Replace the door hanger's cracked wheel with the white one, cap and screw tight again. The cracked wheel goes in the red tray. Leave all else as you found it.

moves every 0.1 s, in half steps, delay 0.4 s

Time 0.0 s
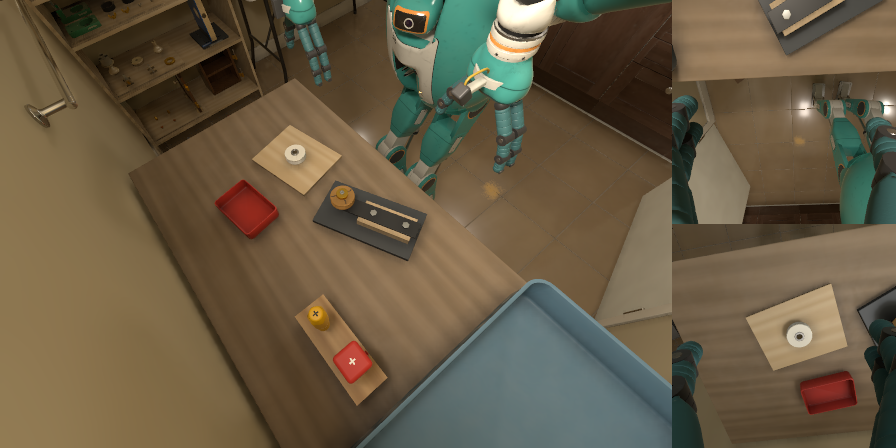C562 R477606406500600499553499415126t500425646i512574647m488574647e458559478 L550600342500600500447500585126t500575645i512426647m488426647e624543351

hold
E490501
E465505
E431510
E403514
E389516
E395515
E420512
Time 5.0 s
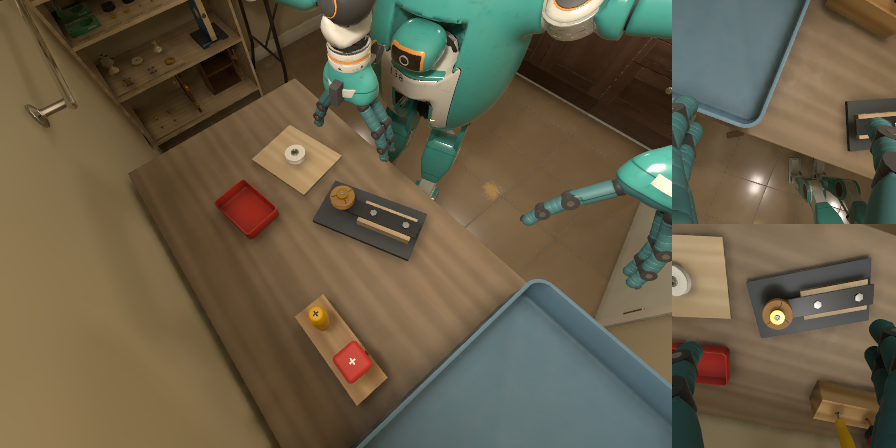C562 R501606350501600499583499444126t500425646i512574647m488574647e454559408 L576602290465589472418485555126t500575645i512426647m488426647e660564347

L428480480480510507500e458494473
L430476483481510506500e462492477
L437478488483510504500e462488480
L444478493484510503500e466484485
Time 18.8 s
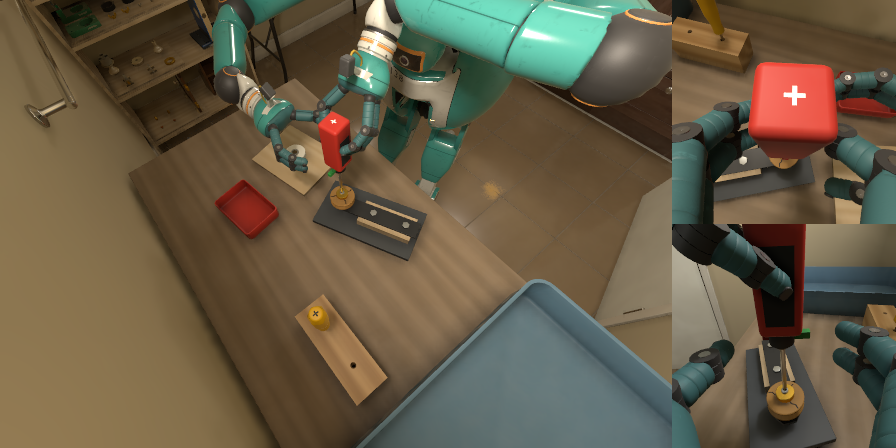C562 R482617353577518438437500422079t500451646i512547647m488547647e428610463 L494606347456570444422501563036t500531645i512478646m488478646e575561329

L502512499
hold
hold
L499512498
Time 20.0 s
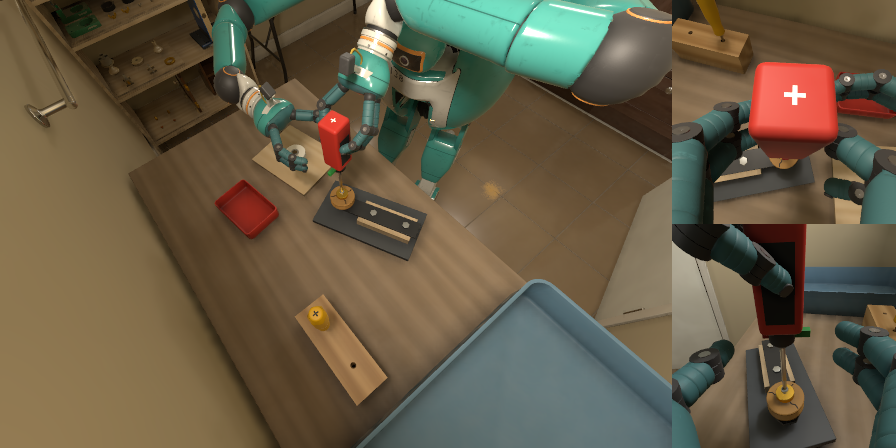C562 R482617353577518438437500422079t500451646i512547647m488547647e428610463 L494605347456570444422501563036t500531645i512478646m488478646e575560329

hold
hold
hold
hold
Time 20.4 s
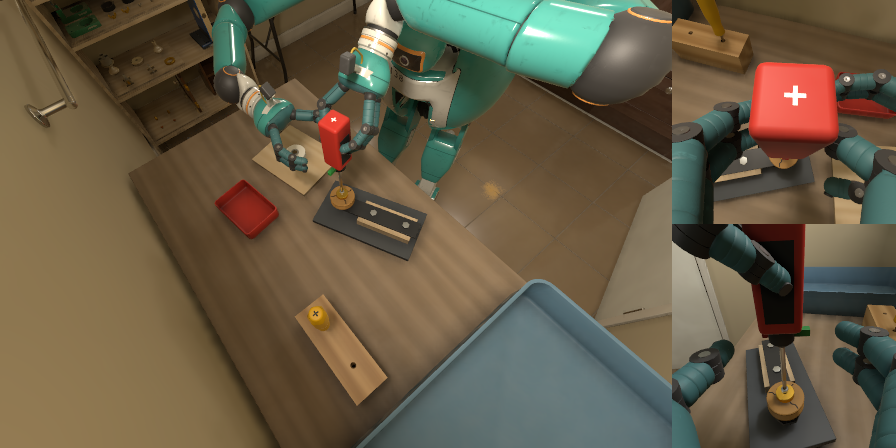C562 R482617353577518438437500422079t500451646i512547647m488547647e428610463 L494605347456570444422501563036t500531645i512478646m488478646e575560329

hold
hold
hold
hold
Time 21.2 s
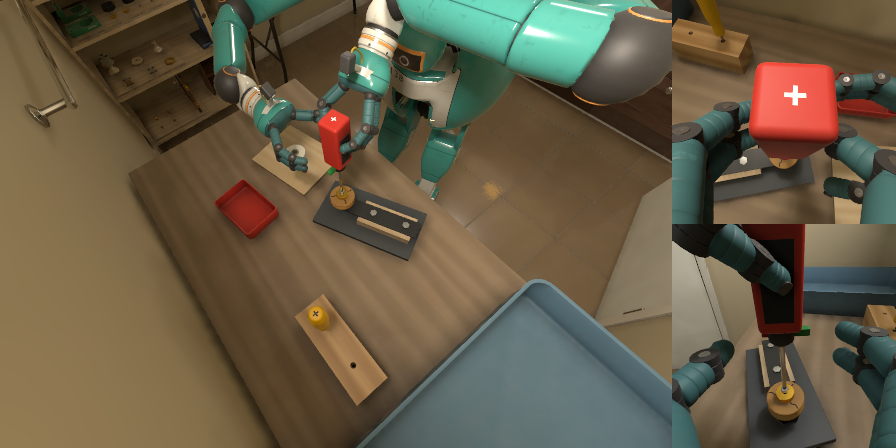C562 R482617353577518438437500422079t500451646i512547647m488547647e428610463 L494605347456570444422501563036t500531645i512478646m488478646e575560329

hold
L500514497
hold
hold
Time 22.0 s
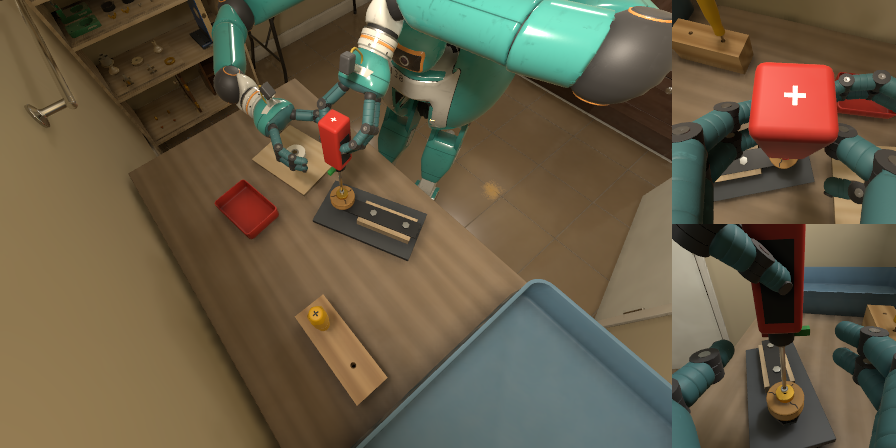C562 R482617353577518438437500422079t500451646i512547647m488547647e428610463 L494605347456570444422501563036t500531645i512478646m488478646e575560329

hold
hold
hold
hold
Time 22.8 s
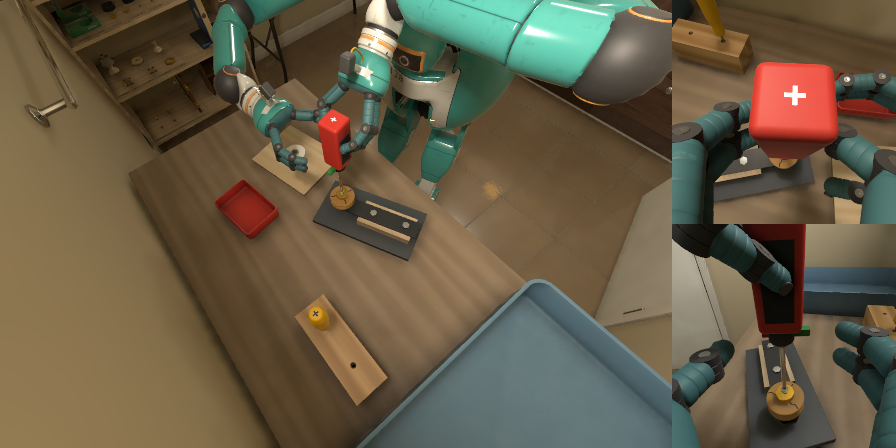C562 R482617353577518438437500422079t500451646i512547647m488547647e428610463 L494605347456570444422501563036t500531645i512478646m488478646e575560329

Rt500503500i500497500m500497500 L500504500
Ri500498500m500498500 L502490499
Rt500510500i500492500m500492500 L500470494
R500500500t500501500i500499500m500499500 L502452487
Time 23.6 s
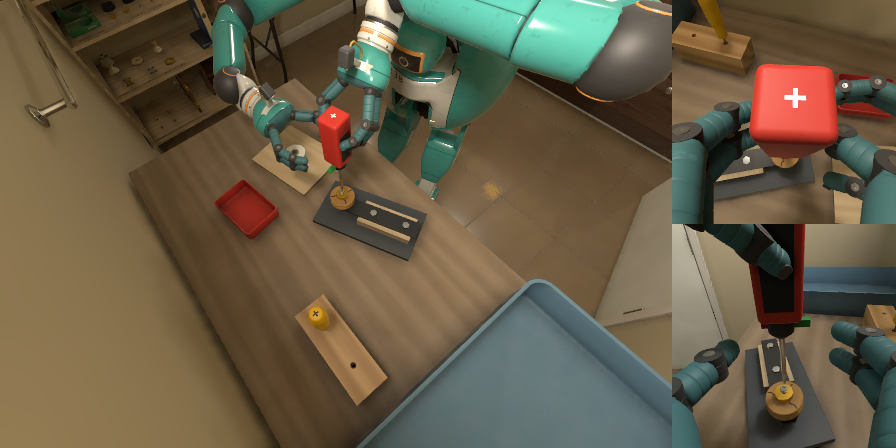C562 R482617353577518438437500422068t500457646i512543647m488543647e427610463 L494600346457571445422502563036t500531645i512478646m488478646e576559329

R488522508495464544500 L520500401
R491520505495462544500 L519500402
R499522498495462544500 L519500402
R503522495495462546500 L519500402e541508496
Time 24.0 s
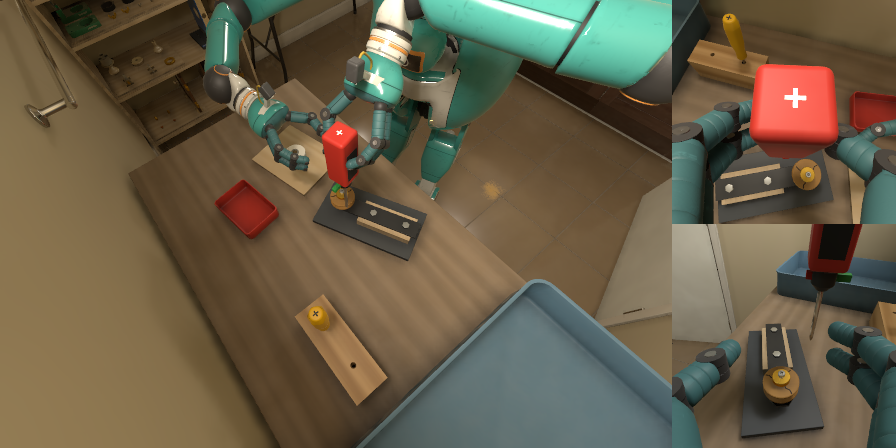C562 R480619354581529448449489414070t500456646i512543647m488543647e427608460 L497597329457571444422502563036t500531645i512478646m488478646e586558326

R511520491495462546500 L519500405e534506497
R516518489495462546500 L518500411e524508498
R522518486495464546500 L515502432
R524514482494464545500 L509496455
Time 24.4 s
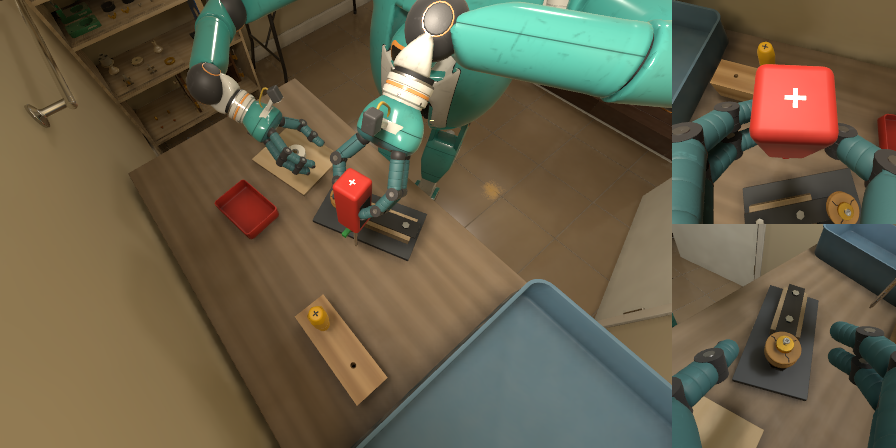C562 R479625355578555470483473405071t500455646i512544647m488544647e427600449 L501597307457571444422502563036t500531645i512478646m488478646e598562324

R525518484495462544500 L505500478
R527518482495462544500
R527518482494462545500
R527518482494464545500e538464443
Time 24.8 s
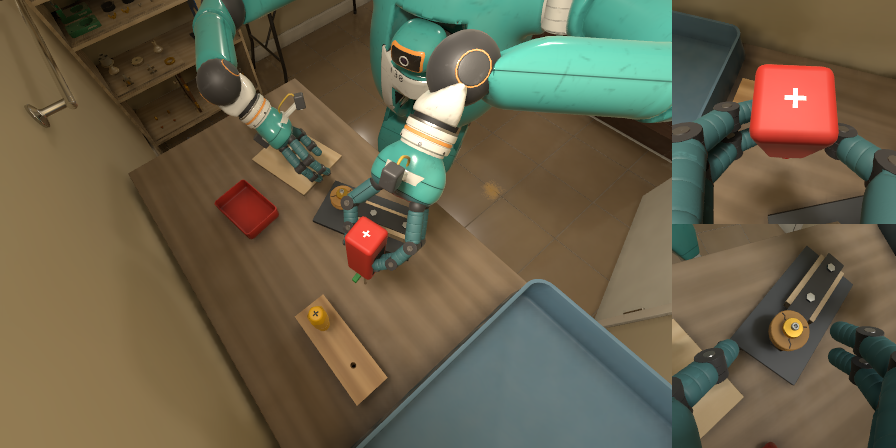C562 R483629353560579487521469407071t500455646i512544647m488544647e431592435 L504597289457571444422502563036t500531645i512478646m488478646e604563323

R528518484494464545500
R527518485494466542500
R519514489496474532500
R513508494497482521500
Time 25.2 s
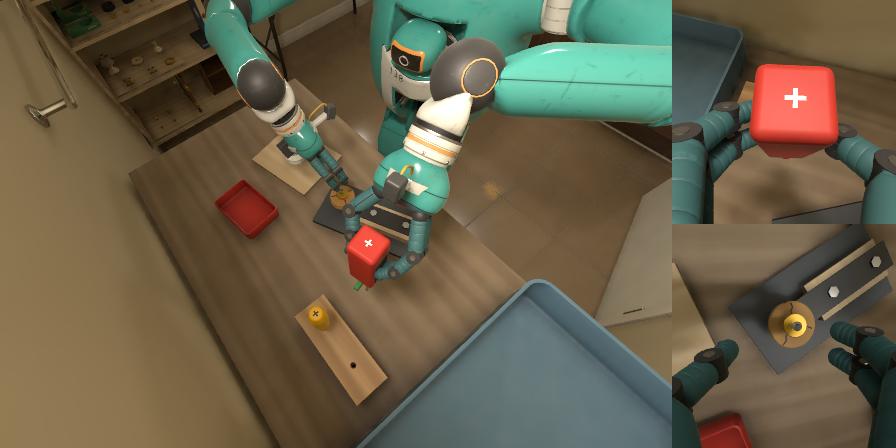C562 R488633349532595497556478420071t500455646i512544647m488544647e438586421 L505597287457571444422502563036t500531645i512478646m488478646e604563323

R506504498499490511500
R502502499500498503500
hold
hold
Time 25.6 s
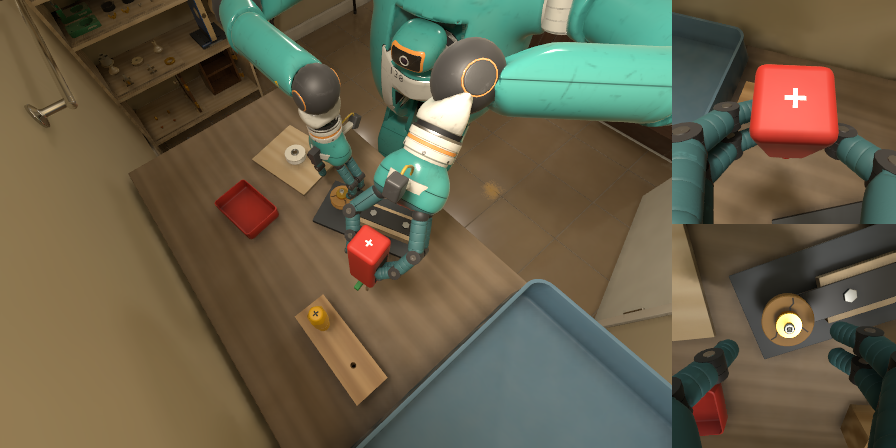C562 R492637346505600498576495435071t500455646i512544647m488544647e447580410 L505597287457571444422502563036t500531645i512478646m488478646e604563323

R501518502
R504538502
R507550502
R506550500
R503544500
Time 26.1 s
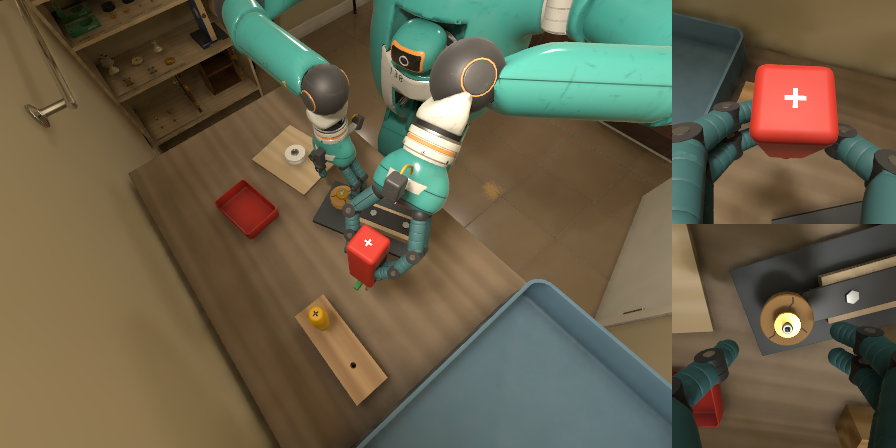C562 R493637345503600497578496437071t500455646i512544647m488544647e449580409 L505597287457571444422502563036t500531645i512478646m488478646e604563323

R500532500
R501518502
hold
hold
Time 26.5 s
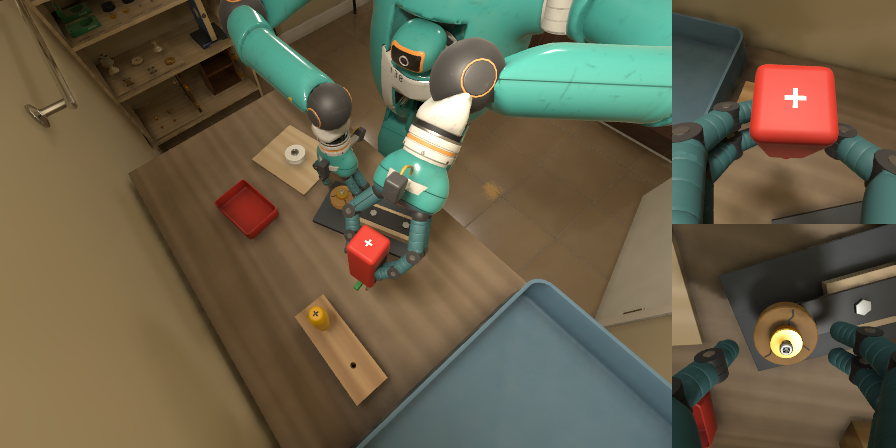C562 R494647346503600498578496437071t500455646i512544647m488544647e449585409 L505597287457571444422502563036t500531645i512478646m488478646e604564323

R500500500
Rt500504500i500496500m500496500
Rt500505500i500495500m500495500
Ri500495500m500495500
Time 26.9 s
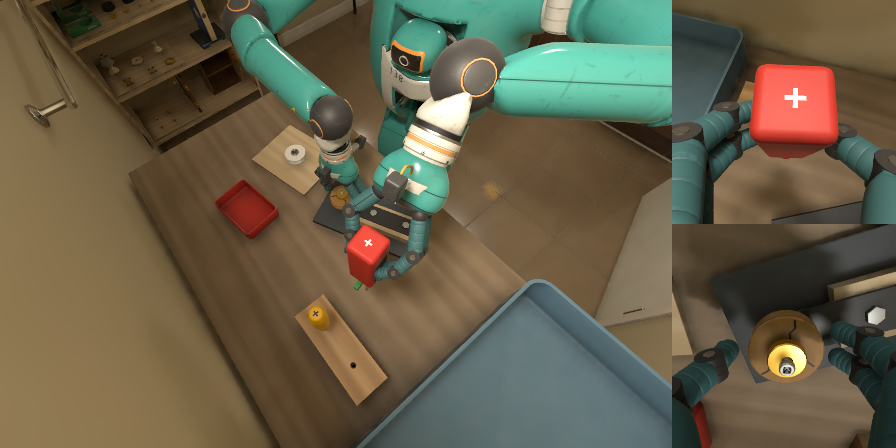C562 R494651346503600498578496437071t500455646i512544647m488544647e449588408 L505597287457571444422502563036t500531645i512478646m488478646e604563323

Rt500505500i500495500m500495500
Rt500505500i500495500m500495500
Rt500505500i500495500m500495500
Rt500505500i500495500m500495500
Rt500505500i500495500m500495500
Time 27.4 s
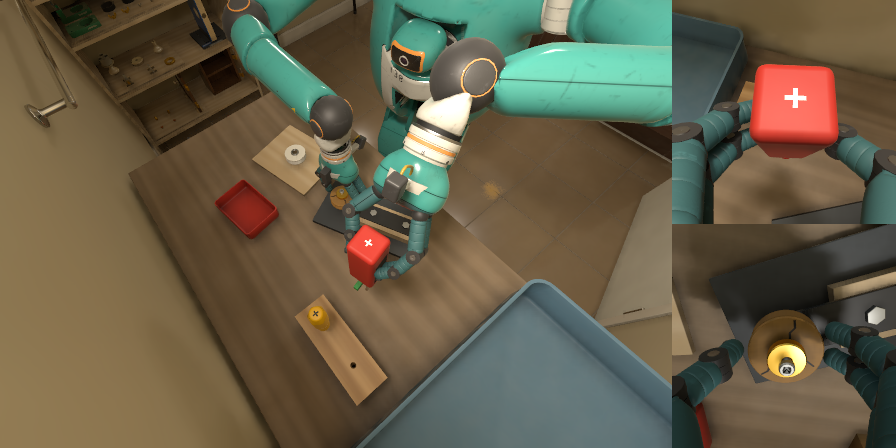C562 R494651346503600497578496437062t500459646i512539647m488539647e449588408 L505597287457571444422502563036t500531645i512478646m488478646e604564323

Rt500505500i500495500m500495500
Rt500501500i500499500m500499500
Rt500507498i500496499m500495499
Rt500513497i500491498m500491498
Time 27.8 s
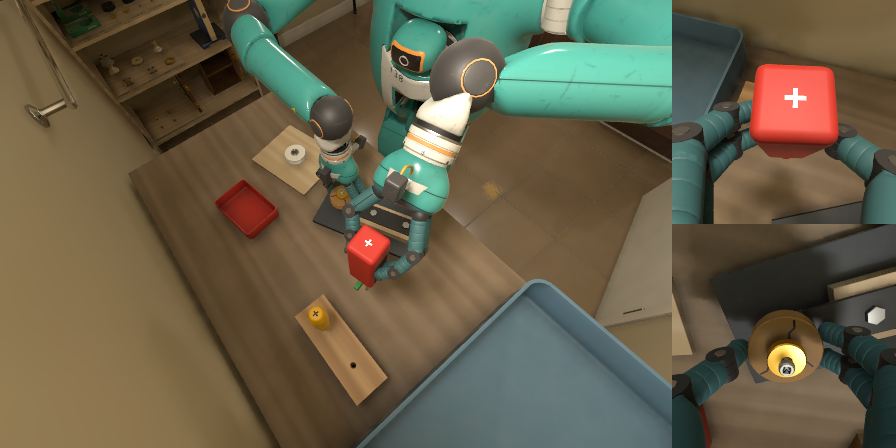C562 R494651346503600497578496437051t500465646i512533647m488534647e449588408 L505597287457571444422502563036t500531645i512478646m488478646e604564323

Rt500518495i500487497m500487497
Rt500516496m500487497
Rt500516496i500486497m500486497
hold
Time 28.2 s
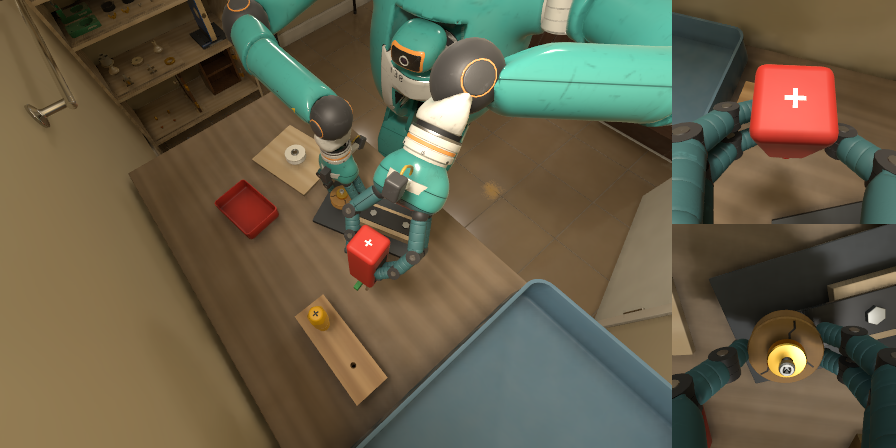C562 R494651346503600498578496437047t500467646i512532647m488532647e449588408 L505597287457571444422502563036t500531645i512478646m488478646e604564323

Rm500486497
R500496500
R500486500
R500474500
R500466500e500474500
R496462501
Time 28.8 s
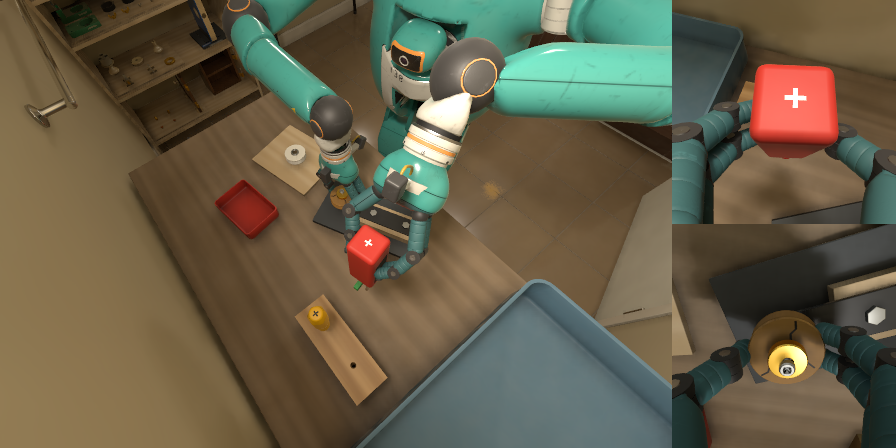C562 R494651346503600498578496437045t500469645i512531646m488532646e449588408 L505597287457571444422502563036t500531645i512478646m488478646e604564323

R470464499500502500500
R439474497
R413486493500504500500
R400496494
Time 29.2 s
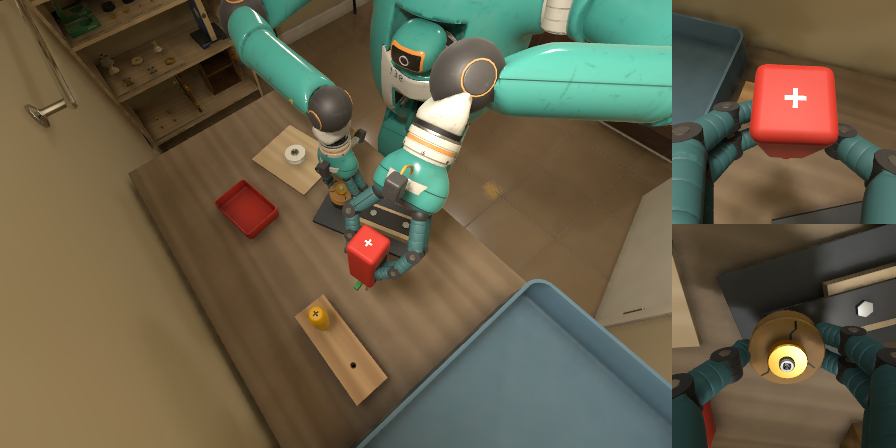C562 R494645346503600497578496437045t500469645i512531646m488532646e449585409 L505597287457571444422502563036t500531645i512478646m488478646e604563323

R394504496500504500500
R394508496
R394514496500504500500
R395518498
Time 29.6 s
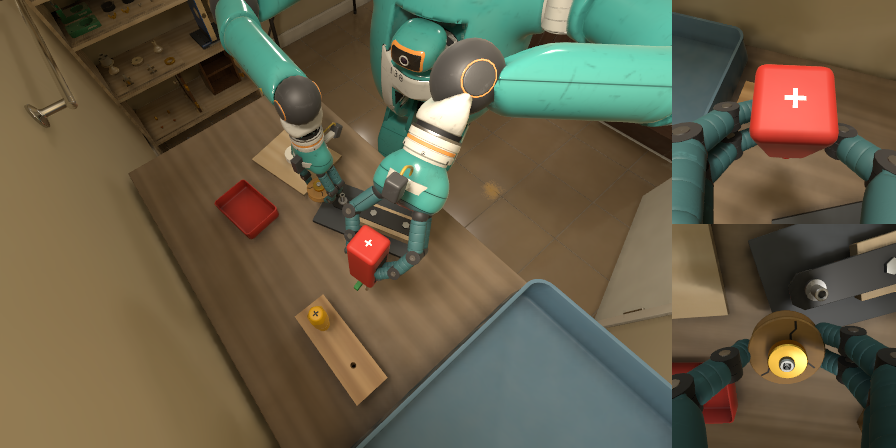C562 R479641345503600497576496435045t500469645i512531646m488532646e445581413 L505597287457571444422502563036t500531645i512478646m488478646e604563323

R398522501500504503500e489504512
R405524503e494506508
R426520500500502500500e498510501
R450514500e502508499
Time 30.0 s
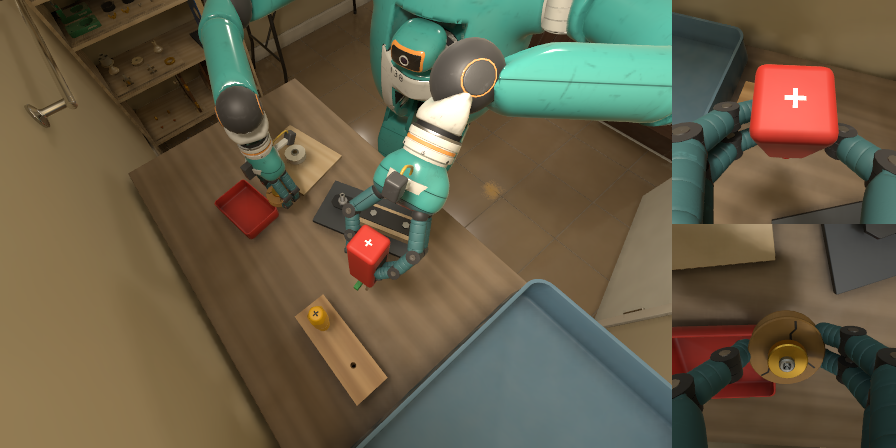C562 R455643344503600498574496433045t500469645i512531646m488532646e440583418 L505597287457571444422502563036t500531645i512478646m488478646e604563323

R477508501e500504500
Re500498503
hold
hold
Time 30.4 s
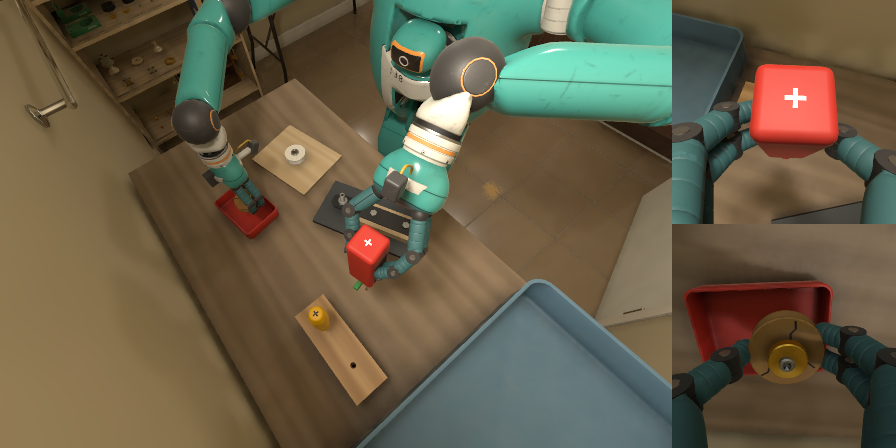C562 R436648344503600498573496432045t500469645i512531646m488532646e439585420 L505597287457571444422502563036t500531645i512478646m488478646e604563323

R494510505498502501500
R488520510
R486534515500502500500
R489544512
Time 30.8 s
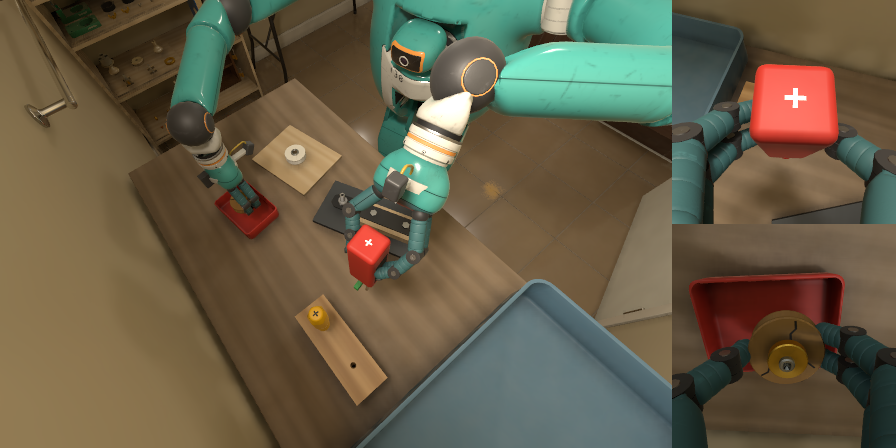C562 R435649344503600498573496432045t500469645i512531646m488532646e439585420 L505597287457571444422502563036t500531645i512478646m488478646e604563323

R492544507
R497538503
R500526500
R501516502
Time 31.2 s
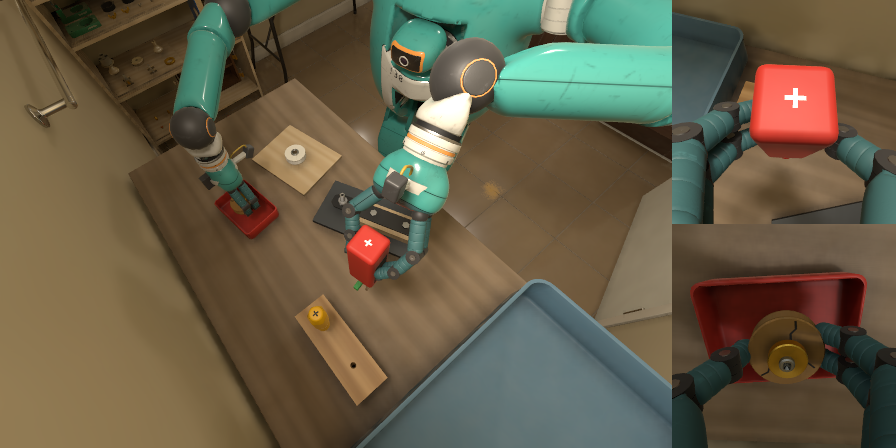C562 R432655346502600497572496431045t500469645i512531646m488532646e438588422 L505597287457571444422502563036t500531645i512478646m488478646e604564323

R501506502
hold
hold
R500500500
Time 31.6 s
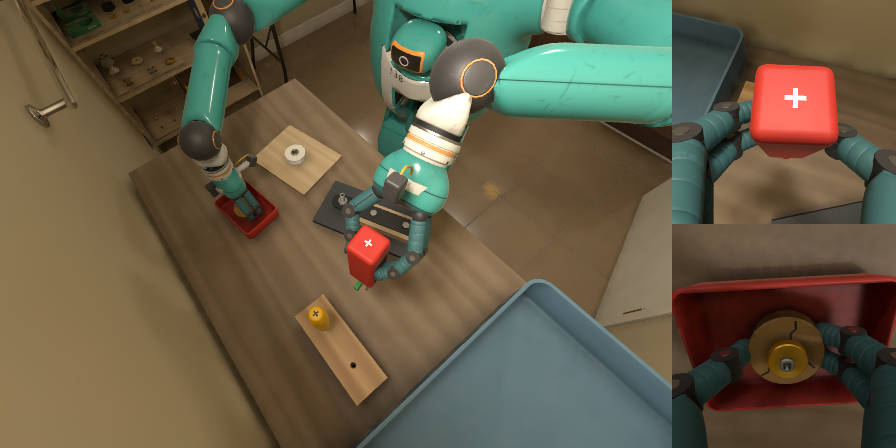C562 R432662346502600497572496431045t500469645i512531646m488532646e438592422 L505597287457571444422502563036t500531645i512478646m488478646e604564323

R500502500
hold
R500502500
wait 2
Rt500508499i500493499m500493499
R500500500t500501500i500499500m500500501
Rt500499500i500501500m500501500
Rt500498500i500503500m500503500
Rt500497500i500504500m500504500
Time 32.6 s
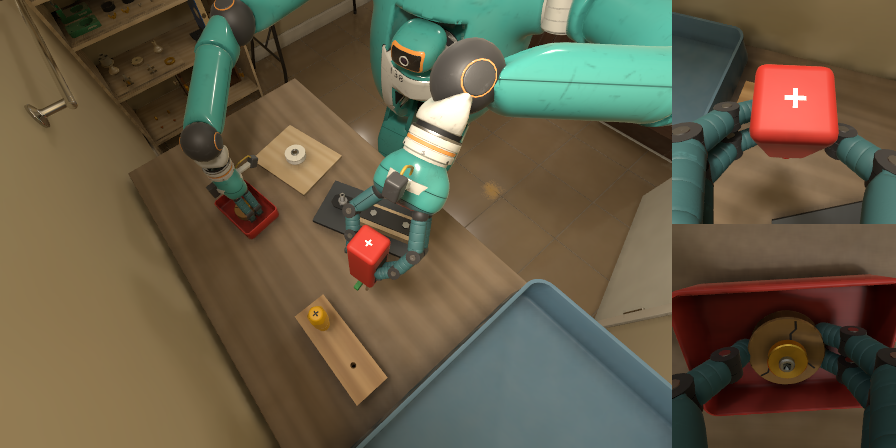C562 R432663347502600497572496431046t500468645i512531646m488532646e438593422 L505597287457571444422502563036t500531645i512478646m488478646e604564323

Rt500492500i500508500m500508500
Rt500491500i500508500
hold
Rt500497500
hold
R500496500
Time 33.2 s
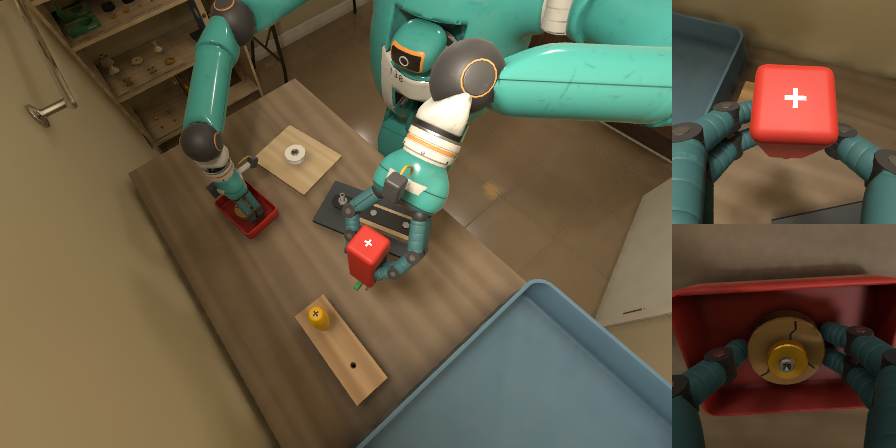C562 R432663346502600497572496431059t500462645i512537647m488538647e438593422 L505597287457571444422502563036t500531645i512478646m488478646e604564323

R500482500
R500462500
R500438500
R505424506500498500500e492456509
R523432530500496500500
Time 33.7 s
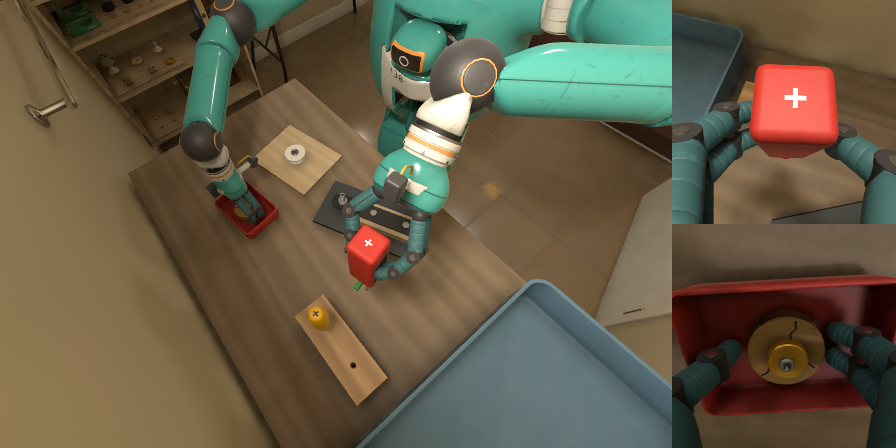C562 R432663347502600497572496431066t500457645i512541646m488541647e438593422 L505597287457571444422502563036t500531645i512478646m488478646e604564323

R543450556502496499500
R554478572502496499500
R561496580502496499500
R563506583502496499500e474490565
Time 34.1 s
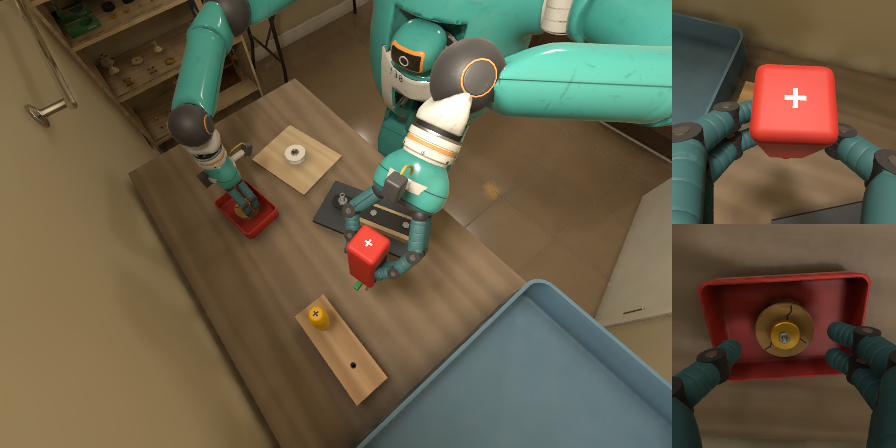C562 R432650347502600497573496431067t500457645i512541646m488541647e437586423 L505597287457571444422502563036t500531645i512478646m488478646e604563323

R563512583502496499500
R563516580500496497500
R559520576500496497500
R545518559502496499500
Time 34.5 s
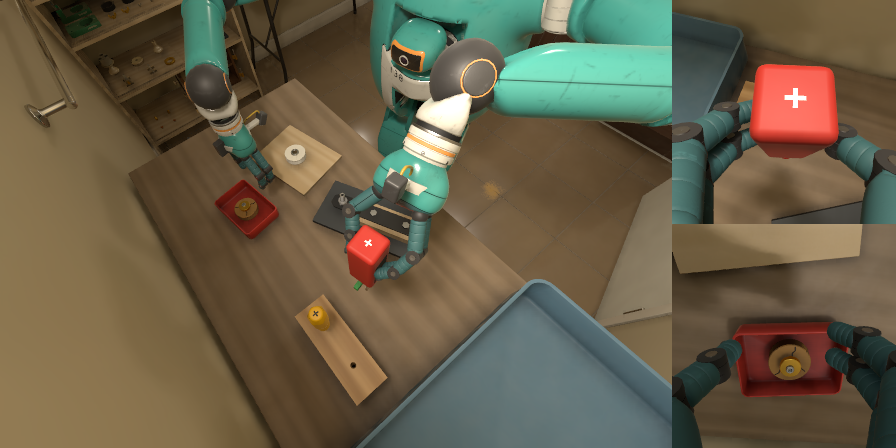C562 R443644361502600497575497434067t500457645i512541646m488541647e430582437 L505597287457571444422502563036t500531645i512478646m488478646e604563323

R528512539
R514506520
hold
hold
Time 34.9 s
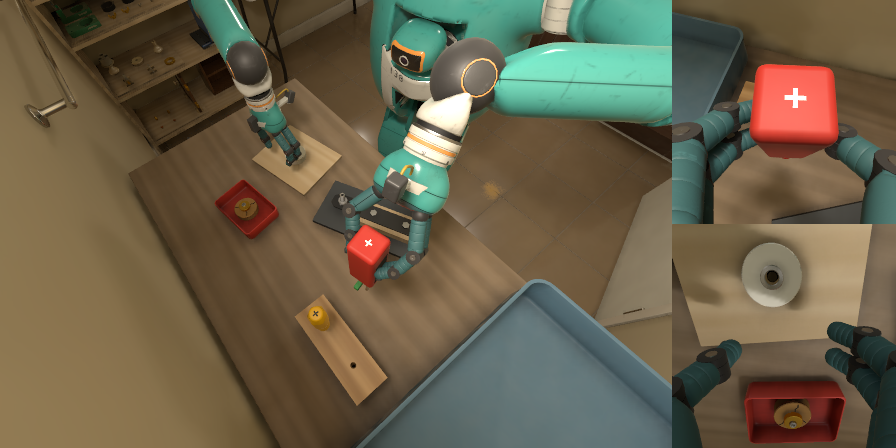C562 R456647379502600497577496436067t500457645i512541646m488541647e426581449 L505597287457571444422502563036t500531645i512478646m488478646e604563323

hold
R502516509t500497500i500503500m500503500
R505532515
R503542516t500498500i500502500
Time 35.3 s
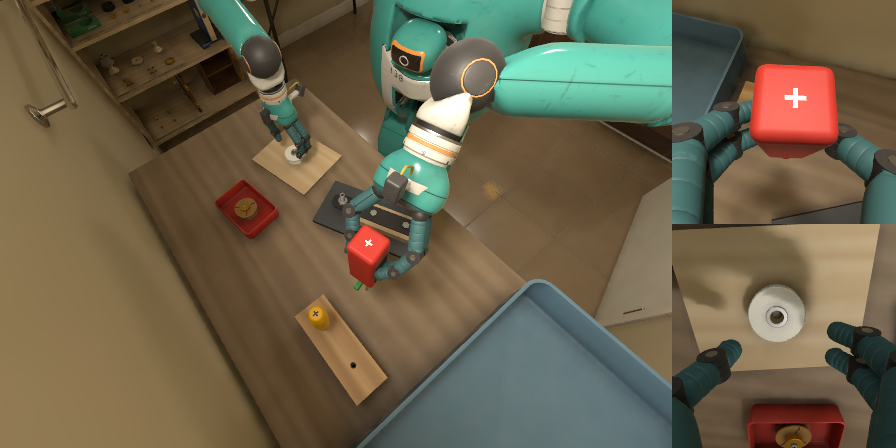C562 R460648384502600497578497437067t500457645i512541646m488541647e425581452 L505597287457571444422502563036t500531645i512478646m488478646e604563323

R502546514
R502540509e500512503
R501530502
R500516500
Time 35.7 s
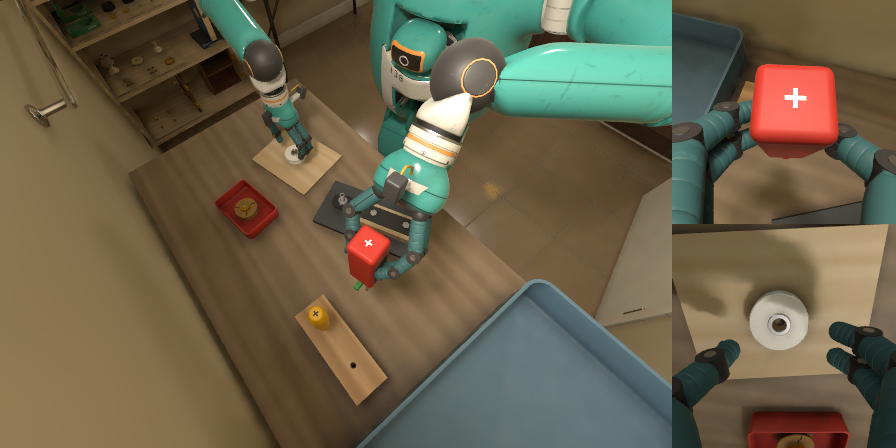C562 R461652386502600498578497437070t500456645i512543646m488543647e425583453 L505597287457571444422502563036t500531645i512478646m488478646e604563323

hold
R500500500
hold
Rt500504500i500496500m500496500
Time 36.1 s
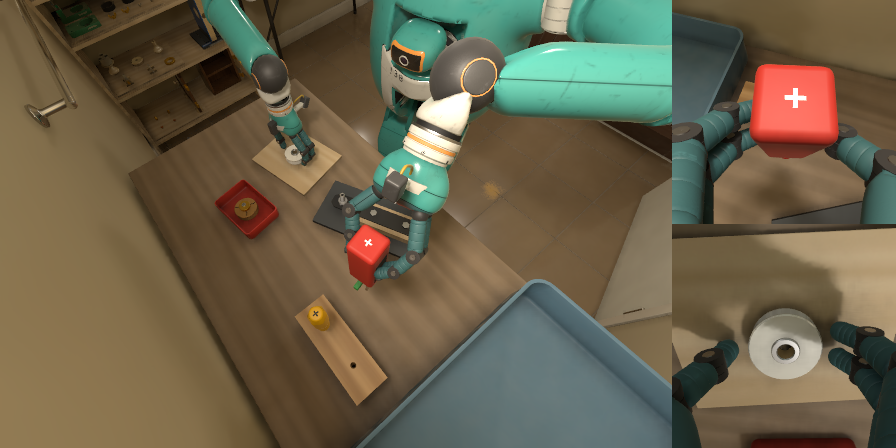C562 R461661387502600498578497437071t500455645i512544646m488544647e425586454 L505597287457571444422502563036t500531645i512478646m488478646e604563323

Rt500505500i500495500m500495500
Rt500505500i500495500m500495500
Rt500505500i500495500m500495500
Rt500505500i500495500m500495500
Rt500505500i500495500m500495500
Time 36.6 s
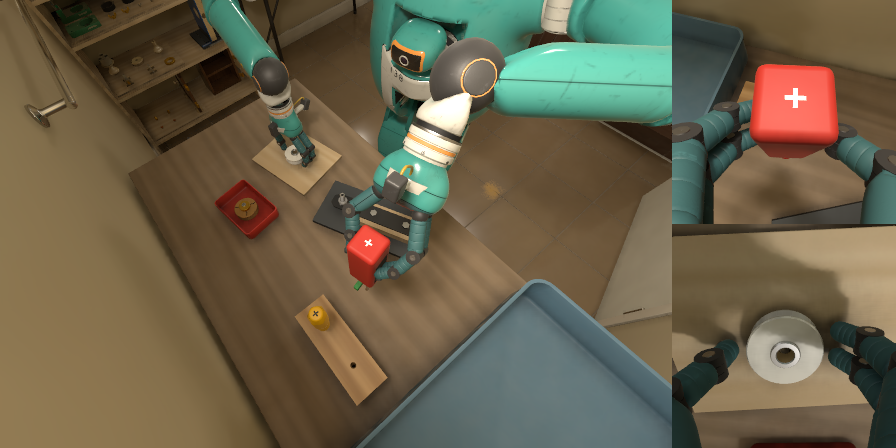C562 R461661387502600498578497437070t500456645i512543646m488543647e425587454 L505597287457571444422502563036t500531645i512478646m488478646e604563323

Rt500505500i500495500m500495500
Rt500505500i500495500m500495500
Rt500505500i500495500m500495500
Rt500501500i500499500m500499500
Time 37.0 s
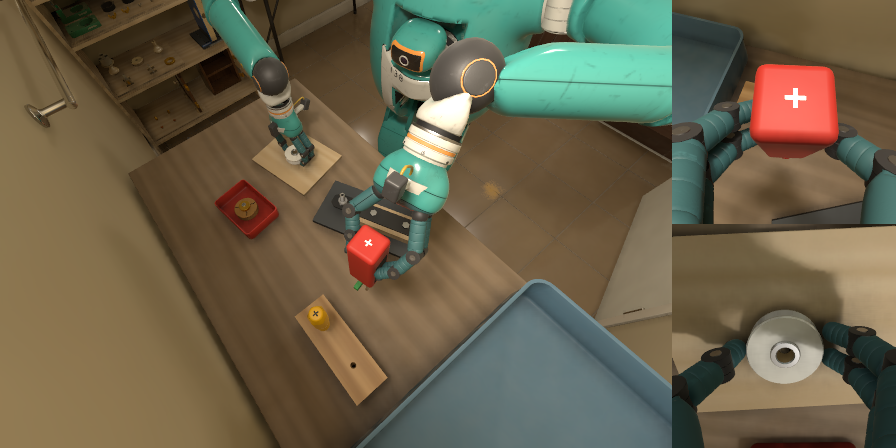C562 R461661387502600498578497437057t500462645i512537646m488537647e425587454 L505597287457571444422502563036t500531645i512478646m488478646e604563323

Rt500507498i500495499m500495499
Rt500514497i500490498m500490498
Rt500517495i500487497m500487497
Rt500516496
Rt500517496i500486497m500486497
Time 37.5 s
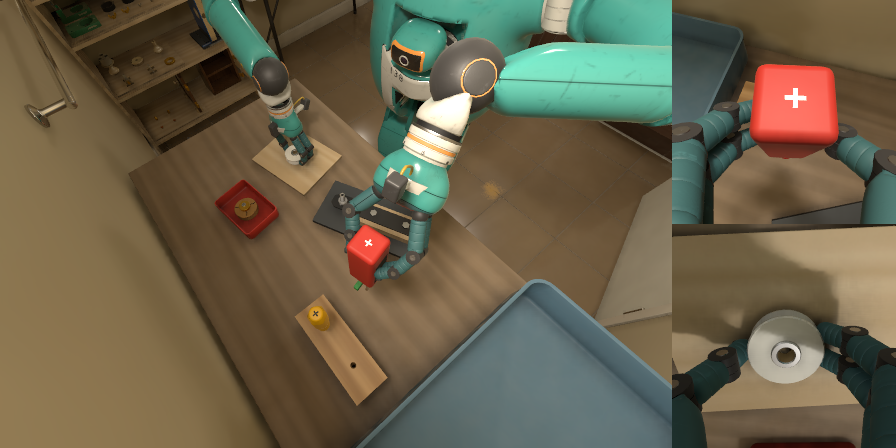C562 R461661387502600498578497437049t500466646i512533647m488533647e425587454 L505597287457571444422502563036t500531645i512478646m488478646e604563323

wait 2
R500486500
R500468500
R500446500
R503430497
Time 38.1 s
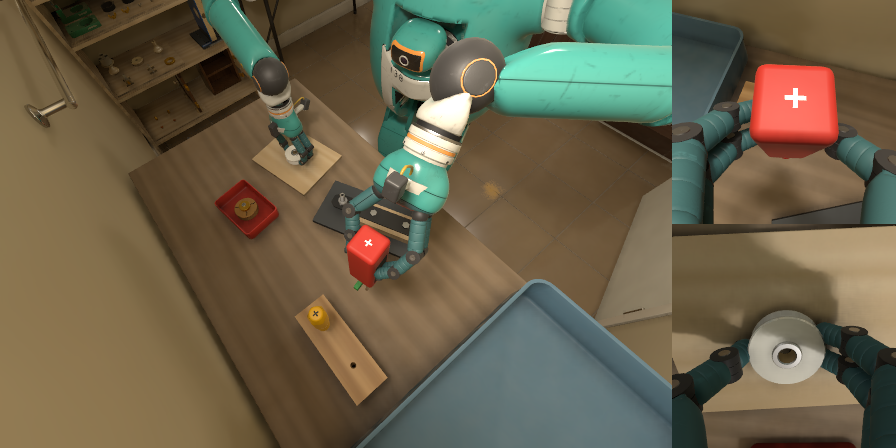C562 R461661387502600498578497437046t500469645i512532646m488532647e425587454 L505597287457571444422502563036t500531645i512478646m488478646e604563323

R517426480
R535434457
R549460437
R558486424e528502407
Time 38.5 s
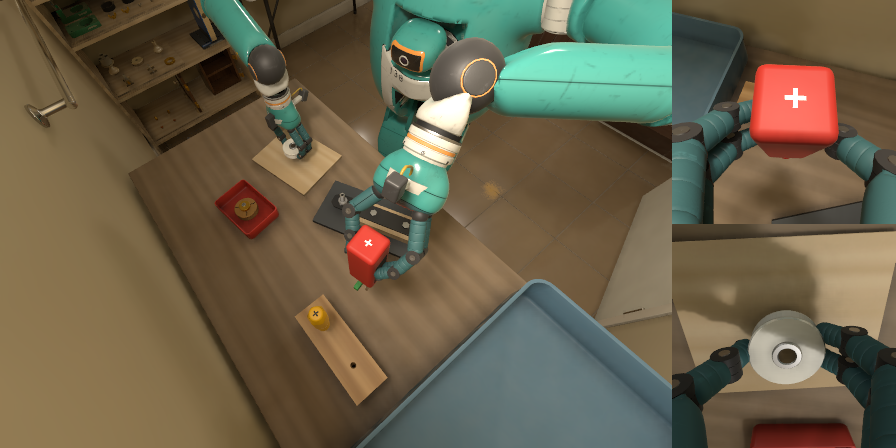C562 R461653387502600497577497437046t500469645i512531646m488532647e425584454 L505597287457571444422502563036t500531645i512478646m488478646e604563323

R559500418e536506403
R555500413e543508408
R548502412e549508413
R544502410
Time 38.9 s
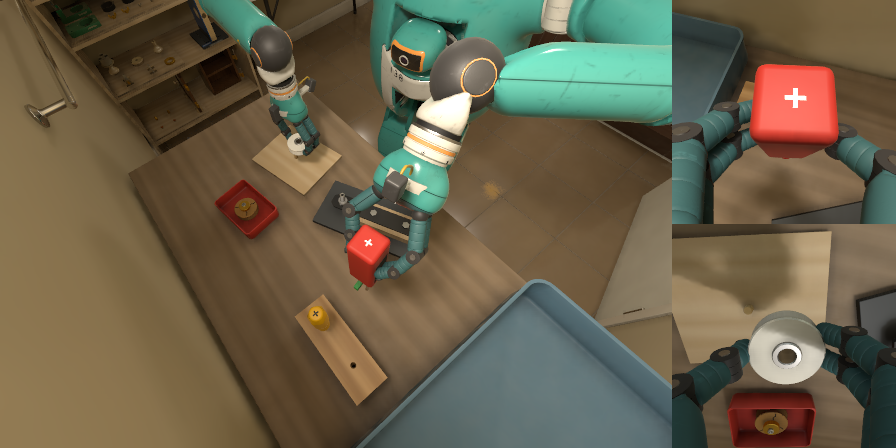C562 R469641377503600498578496437046t500469645i512531646m488532647e427579444 L505597287457571444422502563036t500531645i512478646m488478646e604563323

R539504411
R534502413
R524502430
R513500454
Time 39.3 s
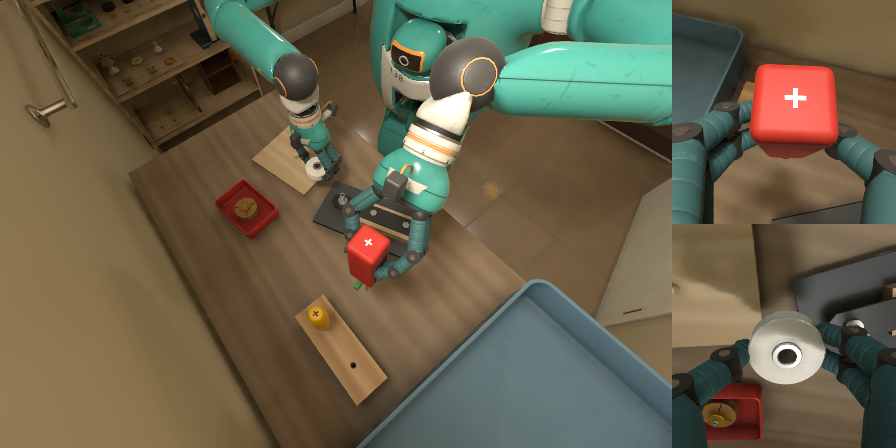C562 R481642357503600498577497437046t500469645i512531646m488532647e437581423 L505597287457571444422502563036t500531645i512478646m488478646e604563323

R506500479
hold
hold
R498500501498498501500
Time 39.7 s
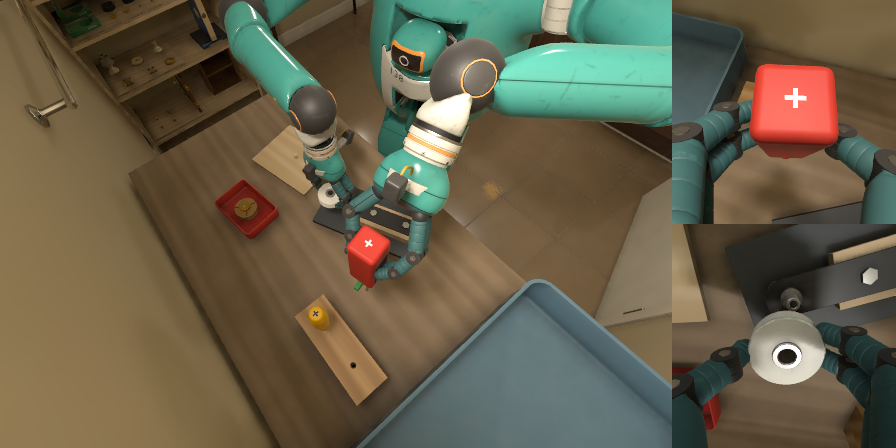C562 R488642340503600499577497437046t500469645i512531646m488532647e449583408 L505597287457571444422502563036t500531645i512478646m488478646e604563323

hold
hold
R510500512
R522504526
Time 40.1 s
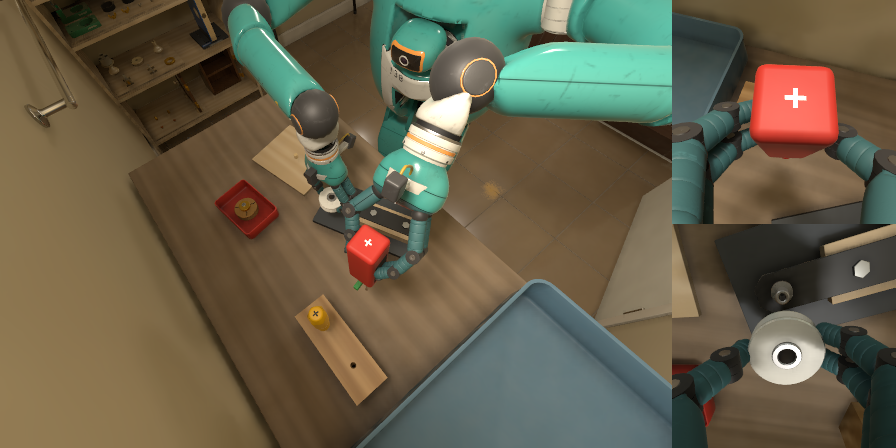C562 R488642339503600498578497437046t500469645i512531646m488532647e451583406 L505597287457571444422502563036t500531645i512478646m488478646e604563323

R526508533
R523512530
R516516518
R505516506e498502501
